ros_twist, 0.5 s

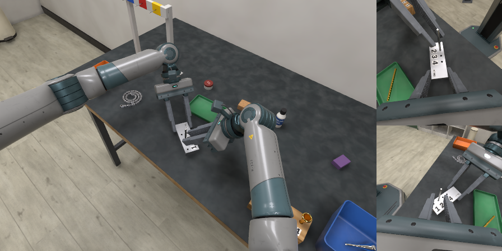R 661 151 849, -25 66 -70, 94 35 0, 28. L 702 233 800, -23 -53 -82, -91 41 0, 50. Camera 344 -168 1466, 44 45 -78, 72 -69 1

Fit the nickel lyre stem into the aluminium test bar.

right_twist: {linear: {x: 0.011, y: -0.030, z: 0.056}, angular: {x: 0.00, y: 0.00, z: 0.00}}
right_gripper: {position: 0.028}
left_twist: {linear: {x: 0.003, y: 0.006, z: 0.011}, angular: {x: 0.00, y: 0.00, z: 0.00}}
left_gripper: {position: 0.076}
